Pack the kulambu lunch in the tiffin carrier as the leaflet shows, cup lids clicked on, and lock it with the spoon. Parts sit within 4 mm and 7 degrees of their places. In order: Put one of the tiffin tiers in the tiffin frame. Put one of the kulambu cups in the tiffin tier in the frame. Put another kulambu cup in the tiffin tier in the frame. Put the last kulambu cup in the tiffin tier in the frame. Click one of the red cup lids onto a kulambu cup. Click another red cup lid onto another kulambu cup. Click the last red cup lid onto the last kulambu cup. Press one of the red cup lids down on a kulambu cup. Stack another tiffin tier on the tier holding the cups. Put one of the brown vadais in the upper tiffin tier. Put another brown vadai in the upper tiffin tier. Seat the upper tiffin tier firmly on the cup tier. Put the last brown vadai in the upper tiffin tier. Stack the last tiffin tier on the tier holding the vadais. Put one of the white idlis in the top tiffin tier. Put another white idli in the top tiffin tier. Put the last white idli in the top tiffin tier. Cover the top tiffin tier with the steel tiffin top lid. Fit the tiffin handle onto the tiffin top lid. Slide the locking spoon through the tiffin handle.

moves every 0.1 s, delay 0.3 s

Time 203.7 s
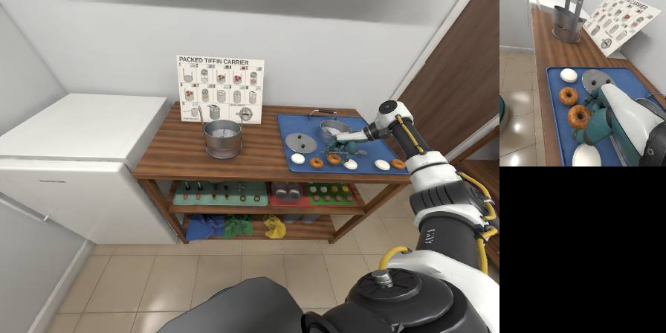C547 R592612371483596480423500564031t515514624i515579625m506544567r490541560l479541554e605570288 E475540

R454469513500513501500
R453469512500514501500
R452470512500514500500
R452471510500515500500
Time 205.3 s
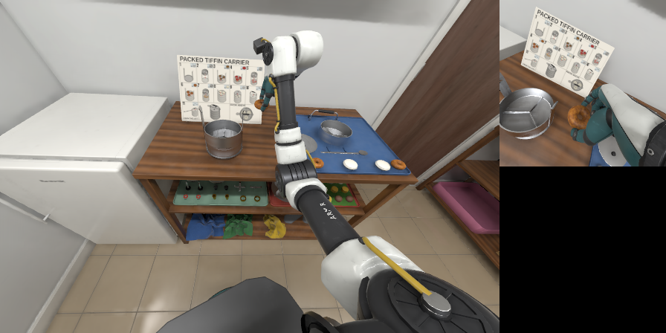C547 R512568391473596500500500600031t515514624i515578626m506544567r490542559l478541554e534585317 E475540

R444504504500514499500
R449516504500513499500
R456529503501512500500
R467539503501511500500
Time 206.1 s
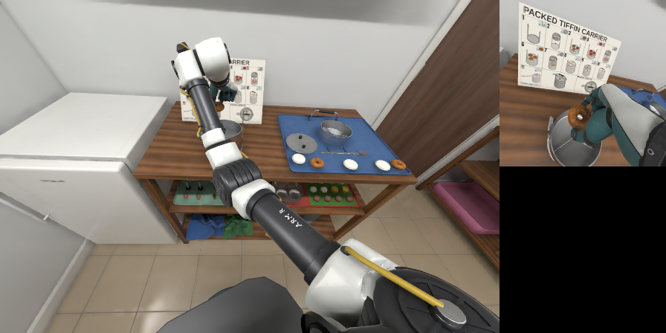C547 R472578396476597510539500592031t515514624i515578626m506544567r490542559l478541554e496577307 E475540

R499507499
hold
Rt502506499i500494499
hold
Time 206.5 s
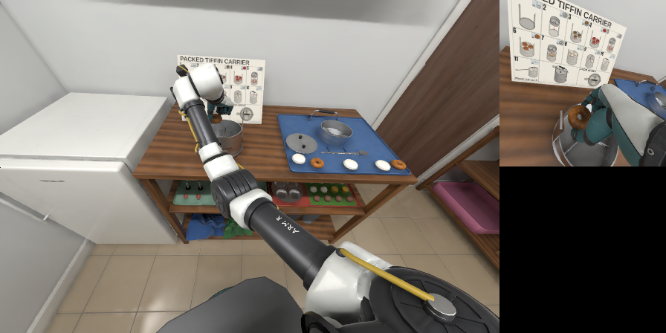C547 R470590397477597512544500590031t515514624i515578626m506544567r490542559l478541554e494583303 E475540

hold
R500498498
R500499498
R500507498t499506500
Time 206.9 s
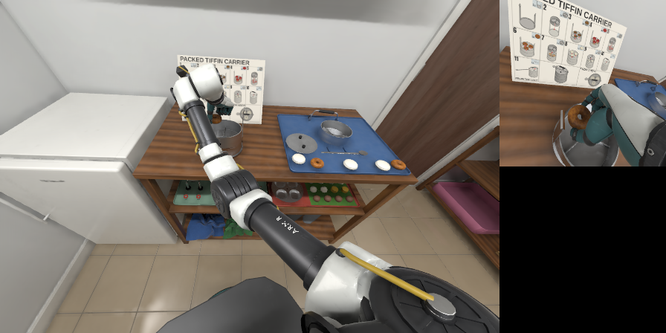C547 R470590397476596512544500590031t516514624i515578625m506544567r490542559l478541554e494583303 E475540

R499515499
R499520499
R500519499500500500500
R500517498
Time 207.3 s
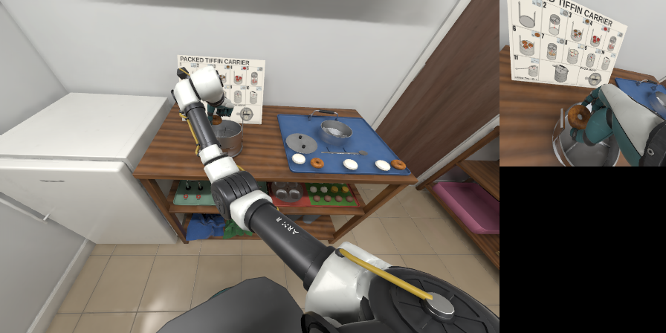C547 R470593397477597512544500590031t516514624i515578625m506544567r490542559l478541554e495584303 E475540

R500515498
R500513498
R499510499
R499506499
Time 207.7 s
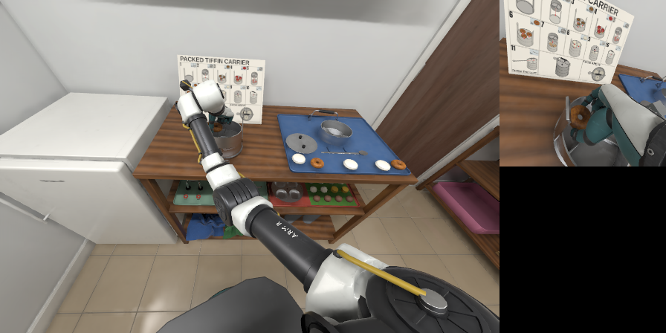C547 R470600397476597511544500590031t515514624i515578625m506544567r490542559l478541554e496589301 E475540

R500505498
hold
hold
R500499499
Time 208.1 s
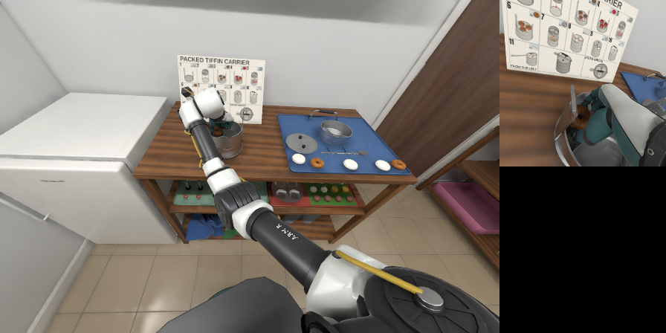C547 R470605397476597511544500590031t515514624i515578625m506544567r490542559l478541554e496591300 E475540

hold
hold
Rt500504500i501496500
Rt500501500i500499500
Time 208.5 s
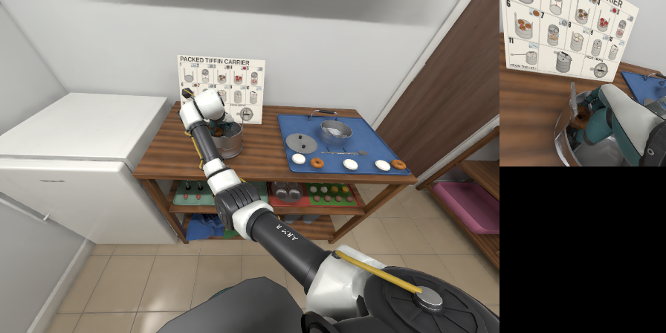C547 R470606397476597511544500590031t516514624i515578625m506544567r490542559l478541554e496592300 E475540

Rt500499500i500501500
Rt500497500i500503500
Rt500496500i500504500
hold
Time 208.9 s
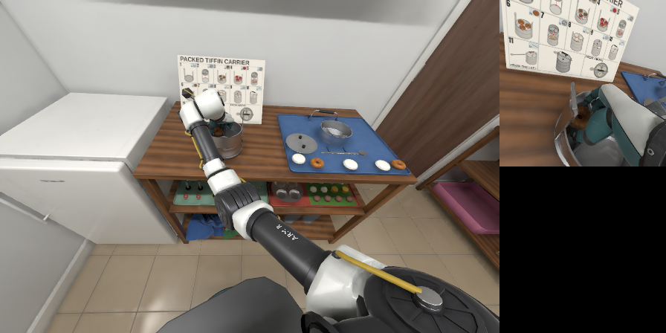C547 R470606397476597511544500590032t516514625i515579625m506544567r490542559l478541554e496592300 E475540

Rt500496500
Rt499497500
Rt499497500
hold
Rt499497500
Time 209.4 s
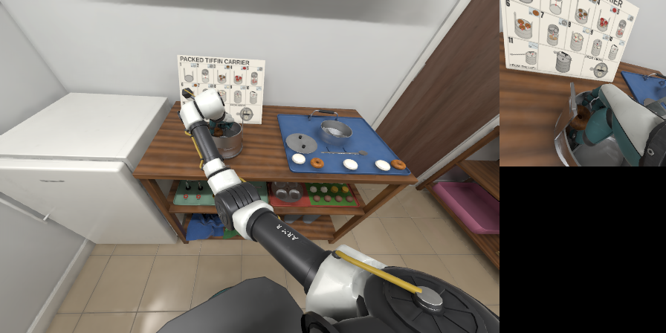C547 R470606397476597511544500590038t516510625i515583625m506544567r490542559l478541554e496592300 E475540

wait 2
R499488498
R499475498t499497500i500502500m500500502r500500502l500499501
R500459499t499500500m500500504r500498503l501498503
R502450499t500501500m500500506r500498503
R509446500m500500505r500499503l501499503
R518447500
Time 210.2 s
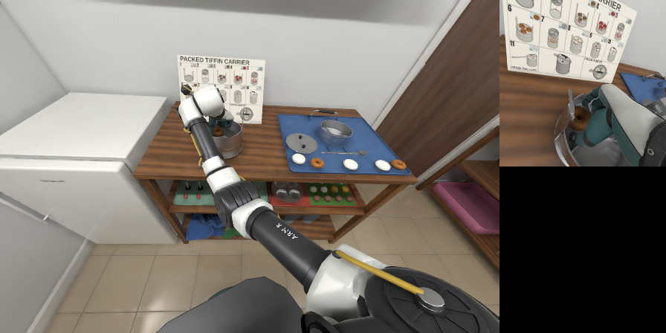C547 R470602397476597511544500590041t515507625i515583625m506543567r490542560l478541554e496590301 E475540

R530453500r500500502l500500502
R540461500m500500501r500500502
R547471500l500500502
R551480499
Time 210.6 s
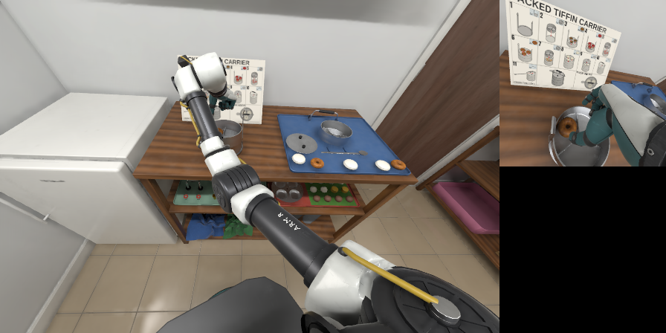C547 R474581397476596512544500590041t515508625i515585625m506543573r490540564l479539558e496579306 E475540

R554487498r500500501
R555493498
R555497498499500498500
R555499497498500495500
